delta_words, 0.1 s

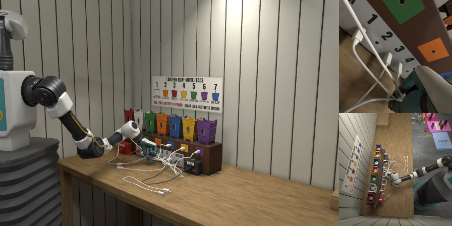R -103 506 1623, 18 95 -25, 82 0 58, 0, tips 15 42 124, 17 52 126, 6 45 62, -10 43 56, -22 42 51. Base. Camera 530, 0 14 99, 100 0 0

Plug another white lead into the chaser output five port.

R left 2 down 1 near 2 tipaway 0t502513495i502485495m500500500r500500500l501499500 B500500500
